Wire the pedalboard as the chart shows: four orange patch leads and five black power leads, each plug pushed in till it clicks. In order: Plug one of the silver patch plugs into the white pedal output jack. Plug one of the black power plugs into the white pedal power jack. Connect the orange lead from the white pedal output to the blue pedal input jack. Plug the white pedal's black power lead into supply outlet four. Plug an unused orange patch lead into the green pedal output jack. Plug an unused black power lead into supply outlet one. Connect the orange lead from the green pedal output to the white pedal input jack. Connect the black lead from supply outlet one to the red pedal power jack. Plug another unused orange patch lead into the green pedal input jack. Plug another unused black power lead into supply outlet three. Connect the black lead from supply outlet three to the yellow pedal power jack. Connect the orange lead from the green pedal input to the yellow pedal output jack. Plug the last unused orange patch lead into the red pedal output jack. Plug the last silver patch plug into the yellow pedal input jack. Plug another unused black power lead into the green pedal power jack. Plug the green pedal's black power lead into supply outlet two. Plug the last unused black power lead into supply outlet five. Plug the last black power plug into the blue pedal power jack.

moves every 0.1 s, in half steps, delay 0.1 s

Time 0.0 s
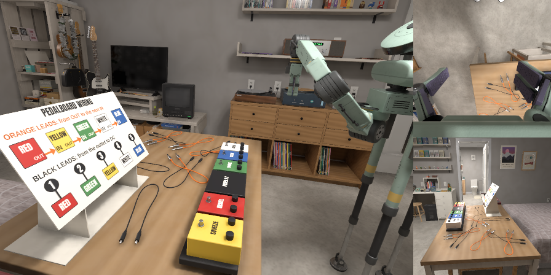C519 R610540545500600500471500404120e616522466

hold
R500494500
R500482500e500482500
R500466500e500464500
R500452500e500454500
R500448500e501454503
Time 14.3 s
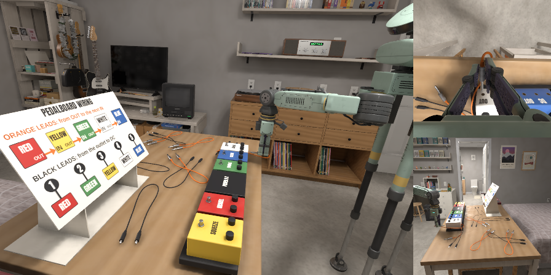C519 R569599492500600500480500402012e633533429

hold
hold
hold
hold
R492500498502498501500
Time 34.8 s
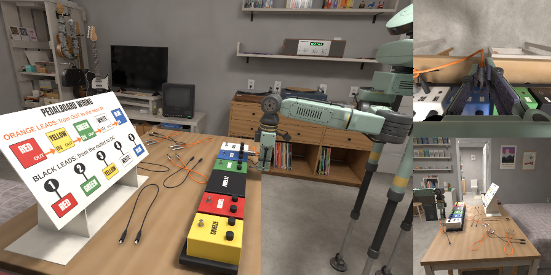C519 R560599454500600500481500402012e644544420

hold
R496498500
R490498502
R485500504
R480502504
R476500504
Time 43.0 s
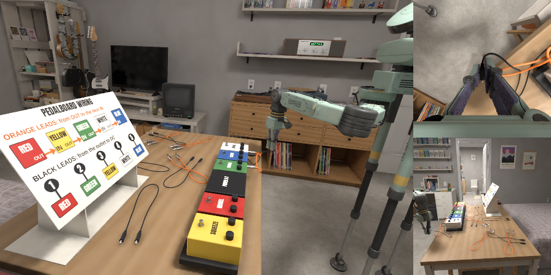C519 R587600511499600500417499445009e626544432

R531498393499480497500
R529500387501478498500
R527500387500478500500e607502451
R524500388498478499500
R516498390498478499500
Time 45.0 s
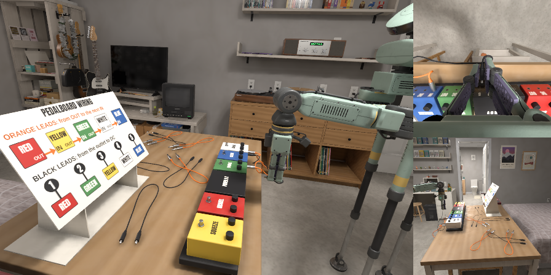C519 R557589414501600501479501402009e649540418

R453538496
R468542503499498502500
R480534506
R487522505
hold
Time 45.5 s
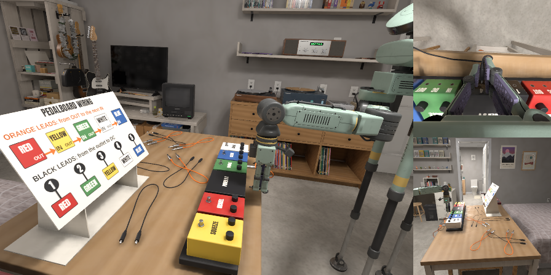C519 R548597413500600500483500402009e638544424

R497504501
hold
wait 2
R496500503
R493500506
R489500506
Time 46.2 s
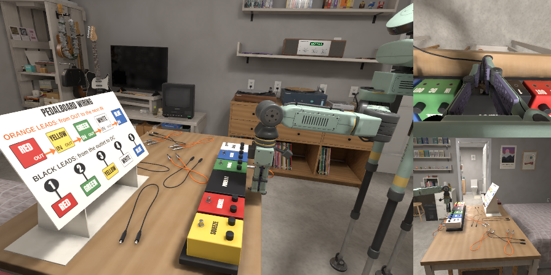C519 R547598414500600500483500402009e637545424

R486500502
R486500502
R485500504
R482500505
R480500506
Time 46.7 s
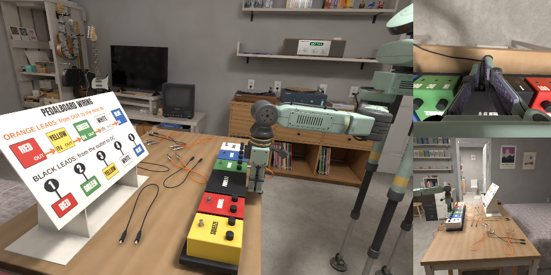C519 R544599414501600500483500401009e633545427

hold
hold
hold
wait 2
R496500503
R499500502501500503510
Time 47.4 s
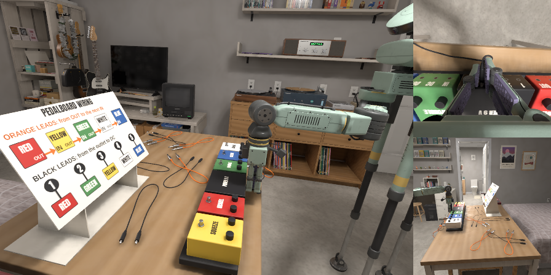C519 R543599415501600500483500401009e631545428

R501498503501500503506
hold
R501500498
R501500498
R503490499
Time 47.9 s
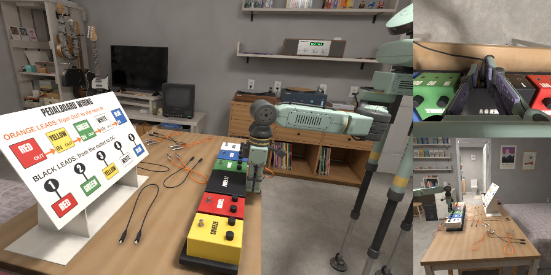C519 R543598415499600500483500401016e632545427

R504476500
R508456497e505472498
R513438495500500500525e512462497
R518424495
R517424497500500500500
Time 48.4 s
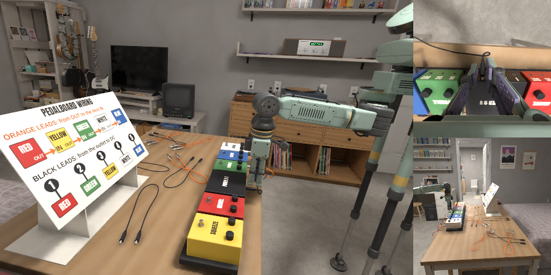C519 R544590415499600500483500401017e634540426

R512442499
R507464499500500500500
R504482500
hold
hold
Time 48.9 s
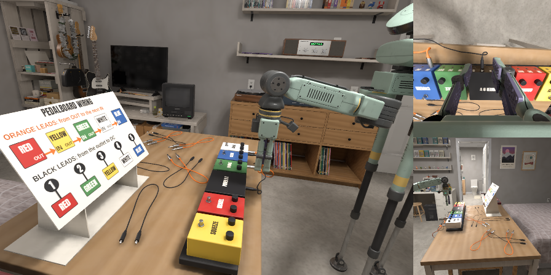C519 R547577414498600500483500401041e636534426

hold
B503498503
B510493510
B521487521
R497502501 B532480531
B541474540
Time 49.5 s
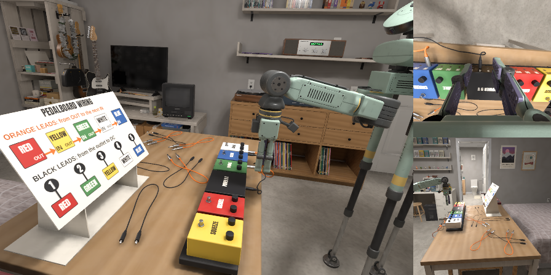C519 R547577412499600500486500401041e634534427

B548470547
B553467553
B556466555
B555467554
B552469551
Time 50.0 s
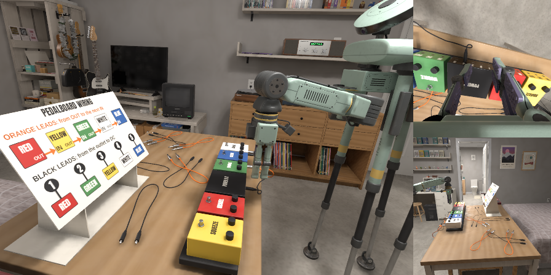C519 R541577401499600500503500400041e625534431

B545473545
B538477538
B528482528
B517489517
hold
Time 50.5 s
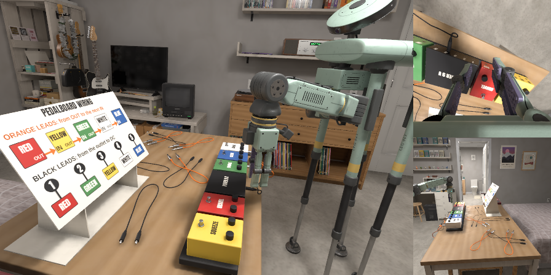C519 R537577390499600500519500402041e616534433

hold
hold
hold
hold
hold
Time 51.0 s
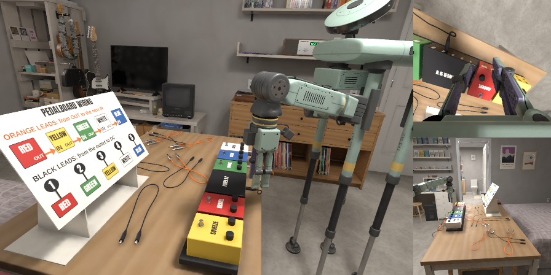C519 R538577389499600500520500402041e616534433

R499500502
R492502512500504500500
R482502525500510500495
R465504546500518500500
R450506565500526500500
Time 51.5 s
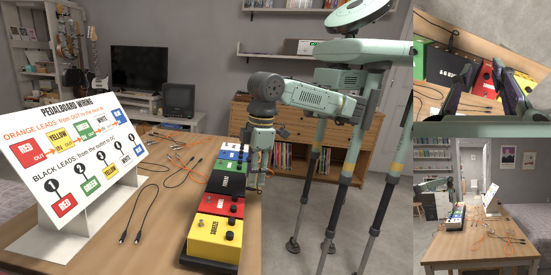C519 R535577393499600500515500401038e615535433

R440510580500530500500e472502507
R435510587500532500500e466500511
R432508594500536500500e452502513
R433508590501534498500e452506517
R432510594501536498500e446504521
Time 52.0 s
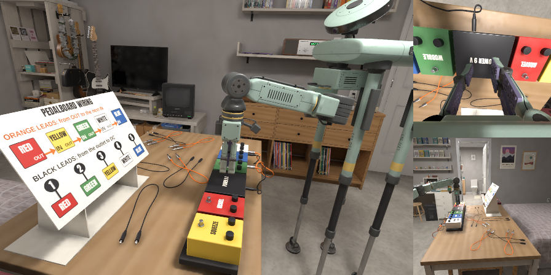C519 R518580415499600500486499401036e607536435

R433510590500534500500e445504523
R433508590502534501500e443504526
R431506591502536501500e436506532
R431504591500536500500e431502538
R433504590500534500500e434500542
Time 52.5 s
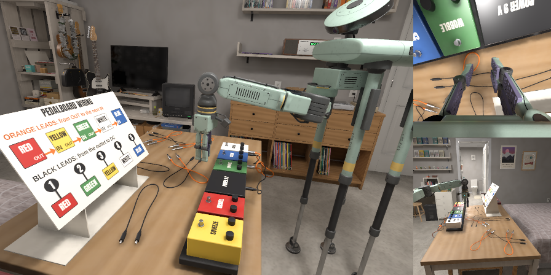C519 R500582440500600500454500411036e591537442

R432502592500534500500e438498548
R432500592499536502500e431498554
R431500591499536502500e432498561
R431500591500534500500e434496570
R432500592500534500500
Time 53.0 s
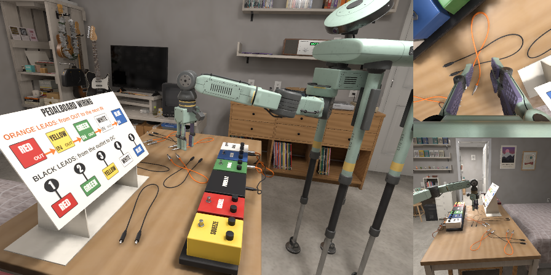C519 R482582464500600500428500430036e572536456

R433500590499534502500
R436506585499532502500
R446514572499528502500
R460528552499520502500
R474542532499512502500
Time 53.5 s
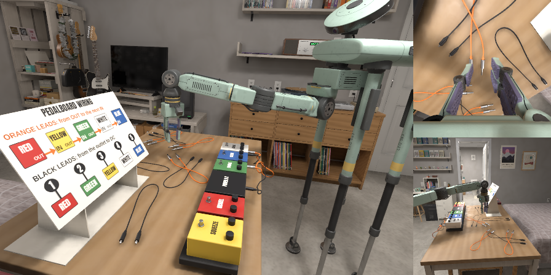C519 R466584486500600500411500453036e555537479

R489552515500506500500
R496552503
R500540500
R500526500
R500512500
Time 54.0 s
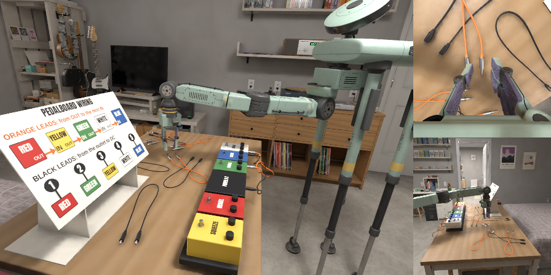C519 R463596489501600500410500457036e553543483

hold
hold
R500516500499502502492e504500491
R500532500
R502546501
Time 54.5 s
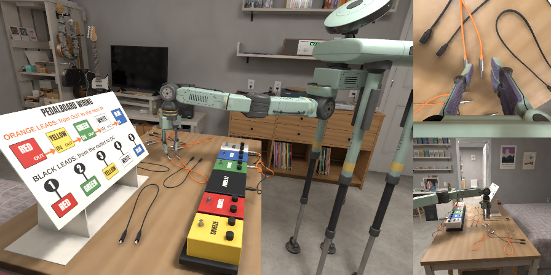C519 R463599489500600499409499458033e553544482

R501552503502500501500
R500544500
R500528500
R500514500
hold
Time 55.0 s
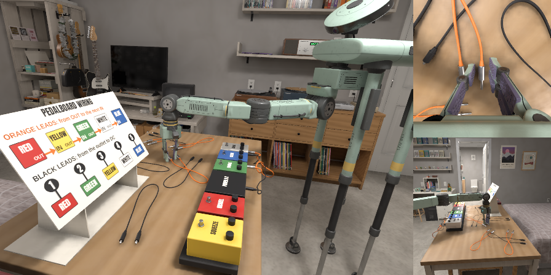C519 R463609489499600500409500458028e554550480

hold
R500500500500500500473
hold
hold
hold
hold
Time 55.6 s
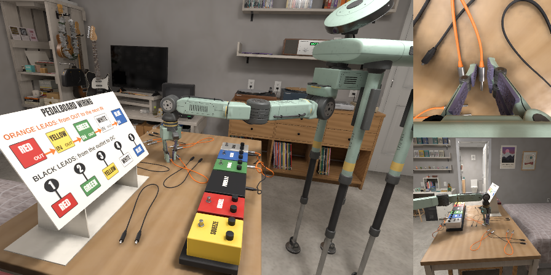C519 R463610489499600500409500458017e554550480

hold
hold
hold
hold
hold
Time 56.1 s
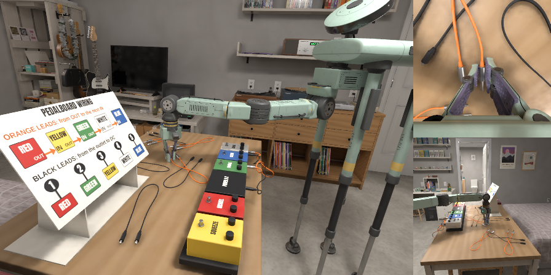C519 R463610489499600500409500458012e554550480

R500488500
R500472500
R500450500
R500434500
R500418500
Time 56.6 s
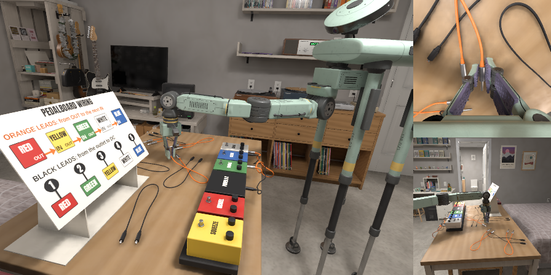C519 R463604489499600500409499458012e554548480

R503412499e496450514
R509416495e502448505
R519424491500496500500
R542446480501488498500
R565466469501482498500
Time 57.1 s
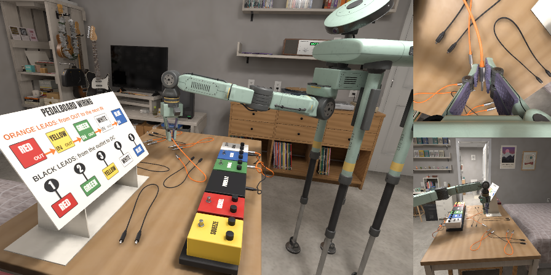C519 R465583488499600500410499457012e555536480

R586486459501476498500
R601496455501472498500e583502393
R607500451501472498500e591502401
R608502449502470496500e594504414
R608502449504470497500e595502425
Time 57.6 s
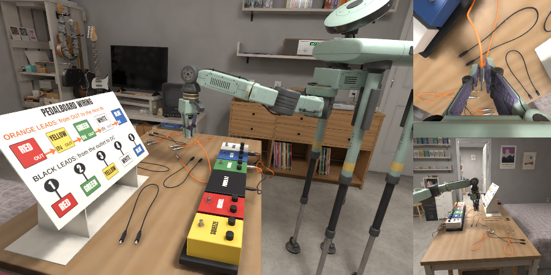C519 R488578478498600499421498439012e574535455

R605502450504472497500e597500435
R604500452502472496500
R604500452501470498500e602488453
R607502451501470498500e612474460
R607502451502472496500e612478469
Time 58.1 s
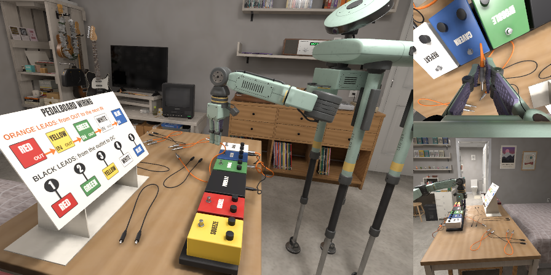C519 R516578464499600499441499420012e601534437

R608502449502472496500e614492474
R604502452501472498500e610502481
R604500452501470498500e610504488
R604500454501472498500e611506495
R595506454501474498500e601508501
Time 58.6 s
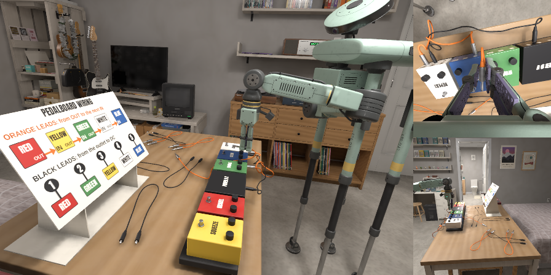C519 R544578452499600500463499407012e631532431

R580514461501476498500e586512505
R552528474501482498500e556516504
R525542485501490498500e529520500
R501554494e502524496
R488558501e494524495
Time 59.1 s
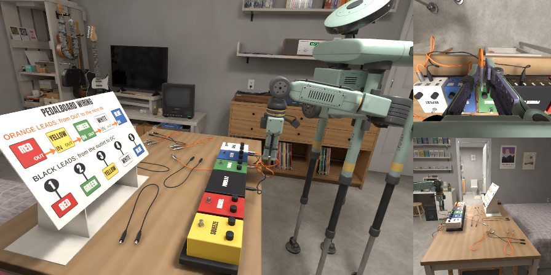C519 R562584443500600500481500402012e650536432

R485556504e489524495
R486550502e489526495
R490536502
R492524503
R497512501
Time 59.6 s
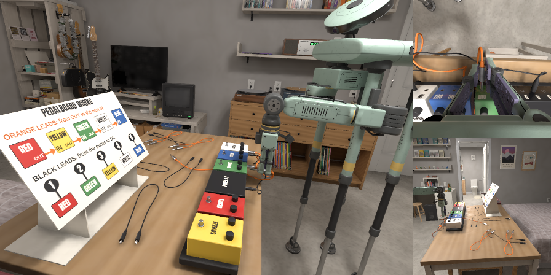C519 R559597444501600501481501402012e648542431

hold
hold
hold
R496500500
R493500501
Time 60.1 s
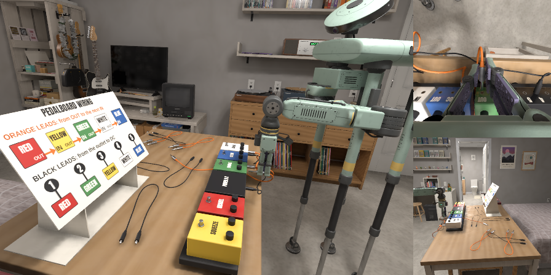C519 R558599444500600500481500402012e647543431

R488500501
R486500502
R480500504
R475500506
R473500505
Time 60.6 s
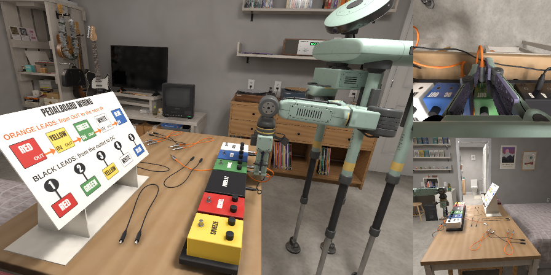C519 R554599444500600501481501402012e644543430

R473500505
R471500506
R466500506
R469500505
hold
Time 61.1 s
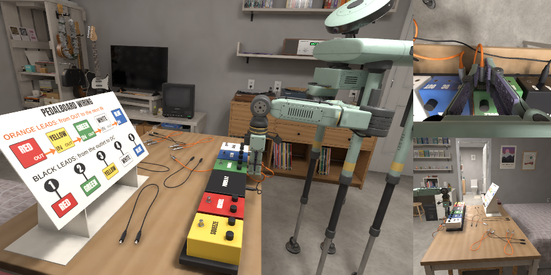C519 R549599445503600501481501402012e637543430

hold
R495500502e506494501
R500500500500500504510
R500500500500500504506
hold
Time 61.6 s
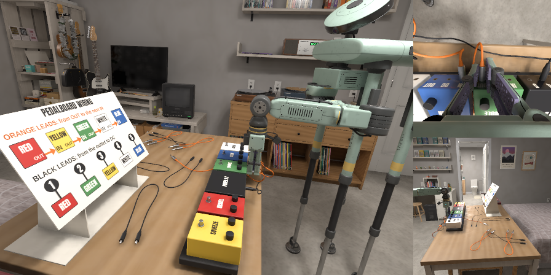C519 R549599446501600500481500402016e637542430

hold
R501496498
R503488499
R504474500
R504454500500502500500
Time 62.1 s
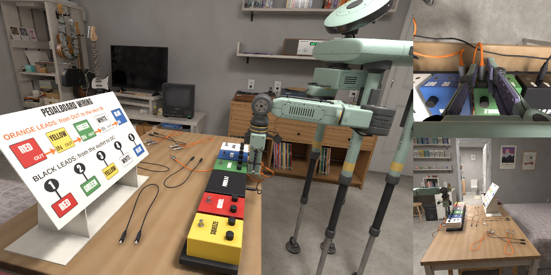C519 R549597445500600500481500402018e638542430

R502438501500504500500
R490438513500516500500e482464505
R472448527500530500516
R446466545500550500500
R426484558500564500500
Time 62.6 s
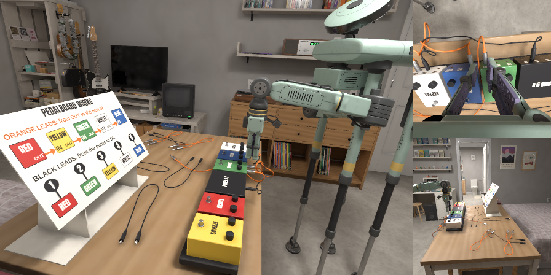C519 R546583449500600500465500406020e635535431

R413496567500574500500e399500512
R410500570499576502500e396500519
R409500572501576503500e398506525
R408502574501580503500e394510532
R409502572501580503500e398510538
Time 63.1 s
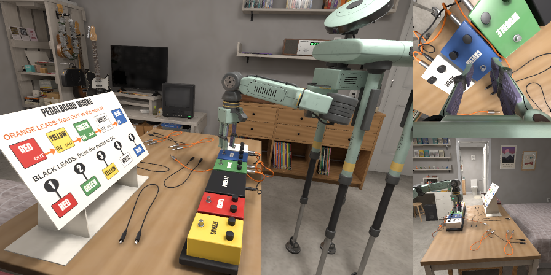C519 R522582468500600501413500450034e609536435

R412502569501576503500e404504545
R416506566501572503500
R424514559501566503500
R445528542501548503500
R466542526499528502500
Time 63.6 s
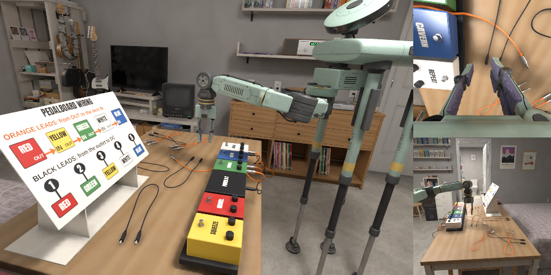C519 R500584485500600503401500514034e583538447

R484552510499514502500e489524506
R496554505e502524496
R498542499e504516495
R501526498
R500512500
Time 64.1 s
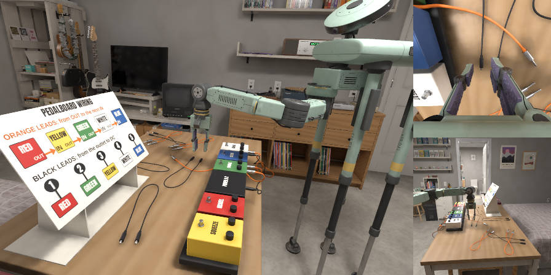C519 R497596487500600502403500523034e579544449

hold
hold
hold
R503506499498500499490
R504512502497502501500
R502524501497502501500
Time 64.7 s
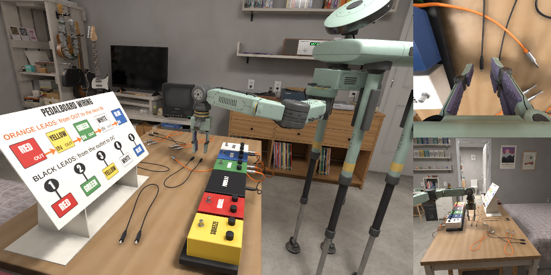C519 R497598487500600501403500523033e579545449

R500536500498502499500
R500544500
R500544500
R500536500
R502526501
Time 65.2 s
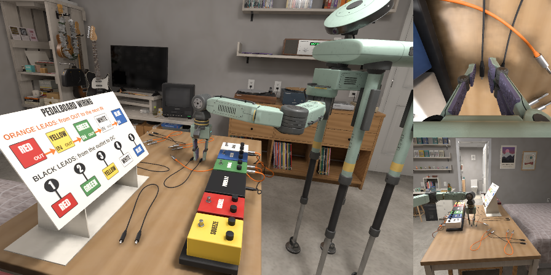C519 R497607487500600500403500524024e579550449

R500512500
R500504500
hold
R500500500499500502476
hold
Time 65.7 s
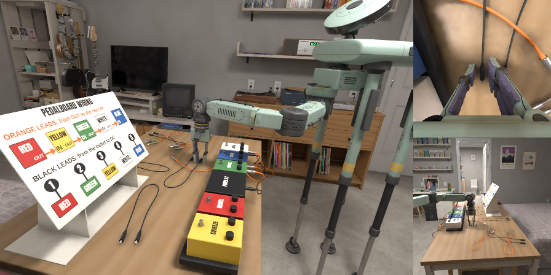C519 R497610487500600500403500524024e579552449

R500498500500500500500
hold
hold
hold
hold
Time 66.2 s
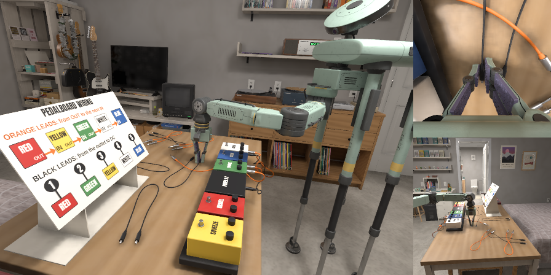C519 R497610487500600500403500524010e579552449

hold
hold
hold
R500490500e498488499
R500476500e500482500
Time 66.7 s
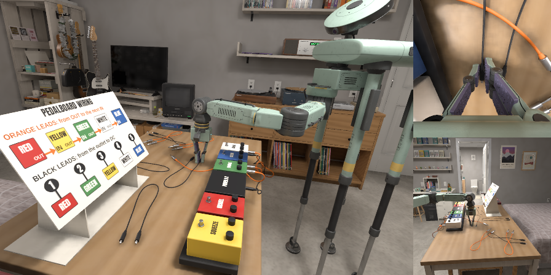C519 R497610487500600500403500524010e579552449

R500454500
R500436500
R500422500e495458506
R500414500e497450507
R505416494500496500500
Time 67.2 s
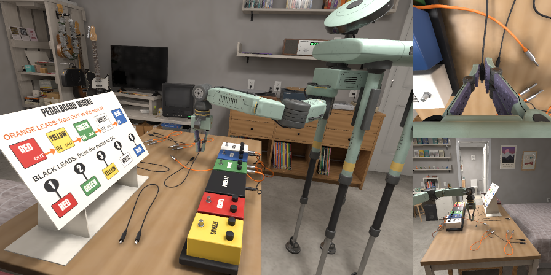C519 R497594487500600500403500524010e579544449

R510424483500492500500
R521444461501482498500
R532464442501470498500e541478475
R543482418500460500500e557486463
R551494407500454500500e568496459
